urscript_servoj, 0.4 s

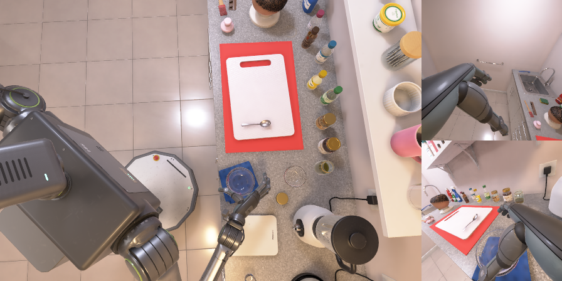R joints -32 36 131 33 -30 62, 391 -345 1019, 45 66 -61, 86 -51 7, 114, tips 18 -42 126, 25 153 127, 5 154 127, -15 154 123, -36 147 102. L joints 38 139 138 96 -69 132, 423 413 1592, 62 -20 -76, -39 -92 -8, 114, tips 18 13 147, 25 -124 148, 5 -124 149, -15 -125 145, -33 -123 122. Torso joints 917. Camera 276 -262 2133, 14 11 -98, 66 -75 1
servoj([-0.5598, 0.6230, 2.2931, 0.5726, -0.5208, 1.0759]) # right
rq_move(0) # right
set_thumb([0.018, -0.042, 0.126]) # right
set_index([0.025, 0.153, 0.127]) # right
set_middle([0.005, 0.154, 0.127]) # right
set_ring([-0.015, 0.154, 0.123]) # right
set_little([-0.036, 0.147, 0.102]) # right
servoj([0.6676, 2.4335, 2.4035, 1.6777, -1.2032, 2.3058]) # left
rq_move(0) # left
set_thumb([0.018, 0.013, 0.147]) # left
set_index([0.025, -0.124, 0.148]) # left
set_middle([0.005, -0.124, 0.149]) # left
set_ring([-0.015, -0.125, 0.145]) # left
set_little([-0.033, -0.123, 0.122]) # left
set_torso([0.917])

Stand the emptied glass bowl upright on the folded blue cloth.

servoj([-0.4943, 0.9653, 2.3246, 0.4411, -0.4958, 1.5380]) # right
set_little([-0.037, 0.149, 0.099]) # right
servoj([0.6704, 2.4297, 2.4035, 1.6774, -1.2080, 2.3047]) # left
